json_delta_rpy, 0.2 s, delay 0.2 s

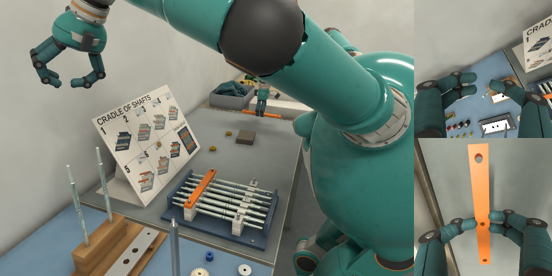R 394 -547 44, 1 -1 -100, 1 100 -1, 16, tips 0 -18 129, 12 16 130, -12 16 130. L 615 410 411, 51 10 -86, -43 -83 -35, 19, tips 0 18 129, 12 -17 131, -12 -17 130. Base. Camera 153 796 554, 34 -83 -43, -93 -38 1

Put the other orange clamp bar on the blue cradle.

{"right": {"position": {"x": -6.7, "y": 48.0, "z": 27.4}, "rotation": {"roll": 0.2, "pitch": 0.0, "yaw": -5.9}, "grip": 0.01}}
